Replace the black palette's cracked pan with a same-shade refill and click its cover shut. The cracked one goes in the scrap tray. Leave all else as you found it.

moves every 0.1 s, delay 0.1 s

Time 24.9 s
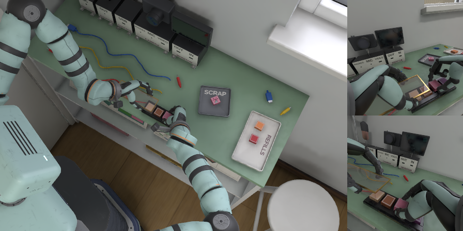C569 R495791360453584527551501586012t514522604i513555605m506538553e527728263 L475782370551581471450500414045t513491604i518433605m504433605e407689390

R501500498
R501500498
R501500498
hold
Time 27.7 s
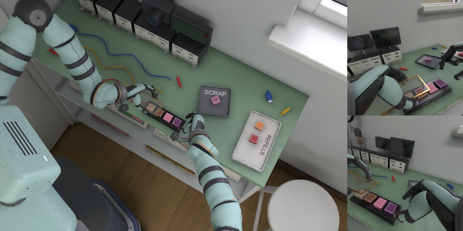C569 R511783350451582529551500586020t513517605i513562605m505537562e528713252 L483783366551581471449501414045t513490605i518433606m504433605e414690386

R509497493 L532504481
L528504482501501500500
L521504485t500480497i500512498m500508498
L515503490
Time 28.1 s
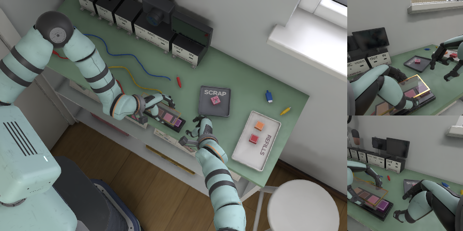C569 R514783348451582529551500586020t513517605i513562605m505537562e528710252 L496786359550582471448502415045t513490605i518433606m504433605e426693377

L507501495
hold
hold
hold
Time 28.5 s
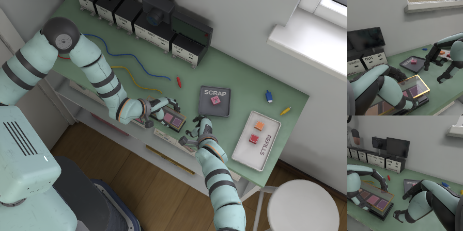C569 R514783348451582529551500586020t513517605i513562605m505537562e528710252 L498787357550582471448502415045t513490605i518433606m504433605e428693375

hold
R496499500
R496500500
hold
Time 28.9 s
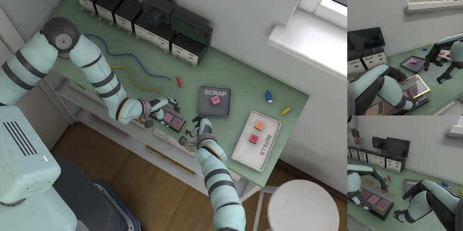C569 R514783348451582529551501586020t513517605i513562605m505537562e528710252 L498787357550582471448502415045t513490605i518433606m504433605e428693375

R497498500
hold
hold
L499501500499498501500
L500504500499497502500
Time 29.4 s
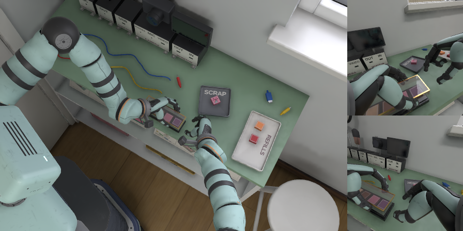C569 R514783348451582529551500586020t513517605i513562605m505537562e528710251 L498787358550582472449501414045t513490605i518433606m504433605e428694375

L500505500
L499505500
L498504500
L498503500
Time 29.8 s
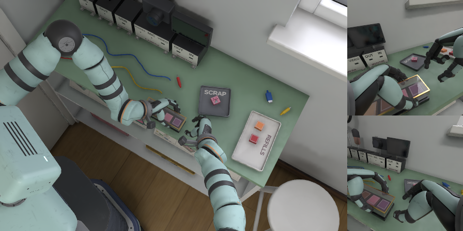C569 R514783348451582529551500586020t513517605i513562605m505537562e528711251 L499790358549582472450500413045t513490605i518433606m504433605e429696375

L499503499
L499502499
L499501500t502479497i499512498
L498501500
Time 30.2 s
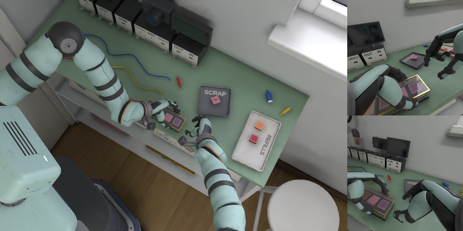C569 R514783348451582529551500586020t513517605i513562605m505537562e528710251 L499791357549582472450500413045t513490605i518433606m504433605e430697375

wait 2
L499499500
hold
Lt502475495i499515497m500510497
L499500500t503463489i499523494m500514496
L499501500t504460487i499524493m500515495
L498503500t504459486i500525493m500515495
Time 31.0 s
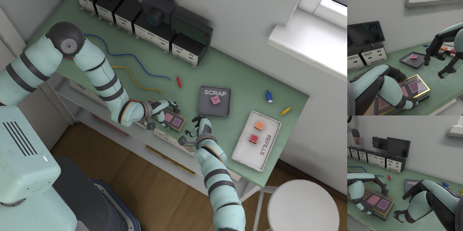C569 R514783348451582529551500586020t513517605i513562605m505537562e528710252 L499792358549582472450500413044t513490605i517434605m503434605e430698375

L499505500e500509504
L499507500
L499508500
L499509499
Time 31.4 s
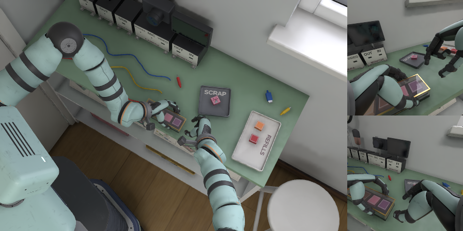C569 R513783348451582529551500586020t513517605i513562605m505537562e528710252 L498793358550582472450501413043t515490604i519434605m504434604e430699376

L500510499i498526493m500515497
hold
hold
hold
L500506499
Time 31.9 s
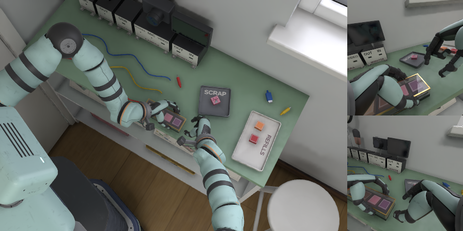C569 R513783348451582529551500586020t513517605i513562605m505537562e528711252 L498793358550582472450501413043t516490604i520434605m505433605e430700376

L499503500
L499501500
L499498499t500469492i498520496m499511498
Lt500489499i499507499m500504499
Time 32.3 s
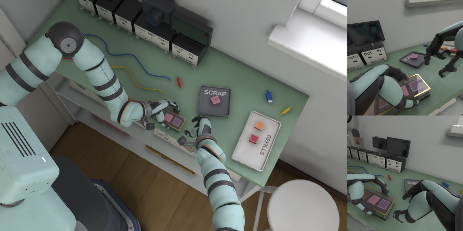C569 R514783348451582529551500586020t513517605i513562605m505537562e528711252 L498792358549582472450500413044t515490604i519434605m504433605e430699376

Lt501500500i501500500m501500500
Lt501501500i501499500m501499500
Lt501501500i501498500m500498500
Lt501501500i500498500m500498500
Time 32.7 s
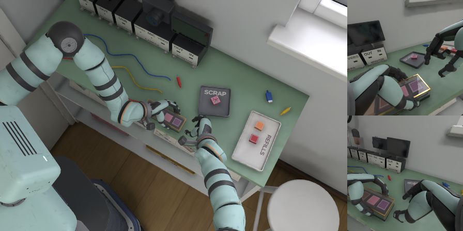C569 R514783348451582529551500586020t513517605i513562605m505537562e528710252 L498792358549582472450500413049t515492604i520431605m505431605e430698376

Lt500506500i500495500m499495500
Lt499507500i499492500m499491500
Lt498505500i498494500m499494500
Lt498501500i498498500m499498500
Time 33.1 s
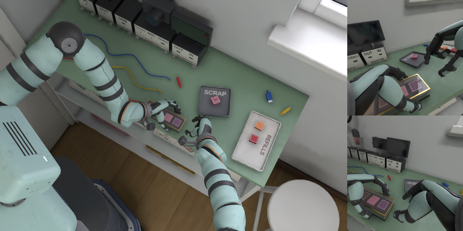C569 R514783348451582529551500586020t513517605i513562605m505537562e528710251 L498792357549582472450500413062t515498605i519424605m504424605e430698376

R497498499t500497500i500503500 L499496500t498502500i499497500m499498500
R494493492t500492500i500508500 L498486500t499504500i500495500m500496500
R489487485t500487500i500513500 L494476500i500496500m500496500
R486483478t500489500 L481472498
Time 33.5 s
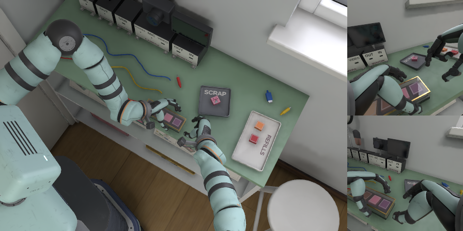C569 R512780345451582529551500586031t512510605i513569606m505537562e528710247 L497787358549582472450500413069t513502605i518420605m504420605e428693375

R485481475 L467473496
R486483480 L459476496
R489488487 L457479497
R494494493 L465483498
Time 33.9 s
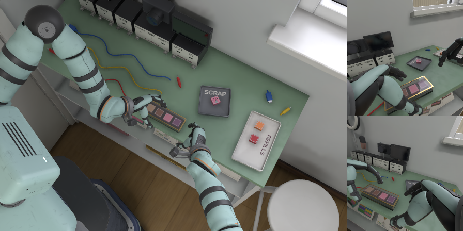C569 R508774337451582529552500586040t512503605i513575605m505537562e528708238 L483777356550582472450501413070t513503605i518420605m503420605e421685378

R497498498 L475488498t500499500
L486494498
hold
hold
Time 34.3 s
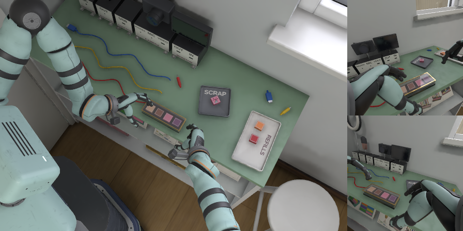C569 R507773336451582529551500586041t512503605i513575605m505537562e528707236 L475774355549582472450500413069t513502605i518420605m503420605e414679380

hold
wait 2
R499498500
hold
hold
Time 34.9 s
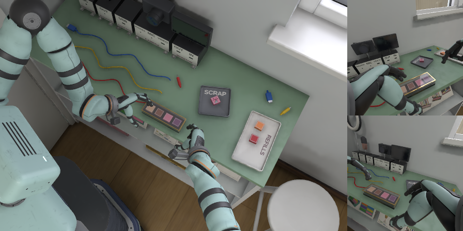C569 R507773336451582529551500586041t512503605i513575605m505537562e528706237 L475774355549582472450500413069t513502605i518420605m503420605e414679380

hold
hold
hold
hold
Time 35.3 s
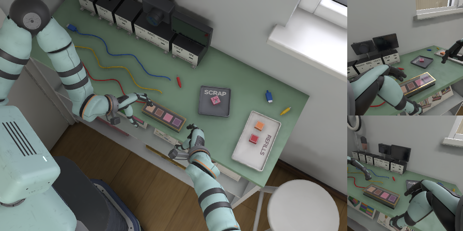C569 R507773336451582529551500586041t512503605i513575605m505537562e528706237 L475774355549582472450500413069t513502605i518420605m503420605e414679380

hold
hold
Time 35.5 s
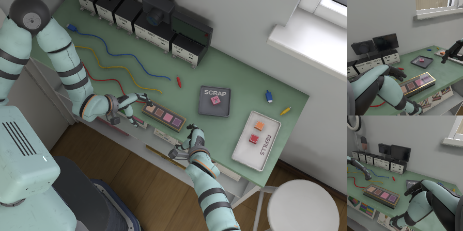C569 R507773336451582529551500586041t512503605i513575605m505537562e528706237 L475774355549582472450500413069t513502605i518420605m503420605e414679380

hold
hold
hold
hold
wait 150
done
